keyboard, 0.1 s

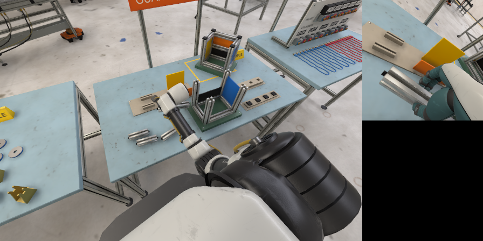R -46 623 534, 0 100 1, -21 -1 98, 22, tips 16 28 124, 24 66 125, 6 65 126, -10 42 56, -22 42 50. Base. Head -35 55. Camera 766, 0 82 57, 100 0 0

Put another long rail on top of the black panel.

> d18 r14 w3 q1 x15
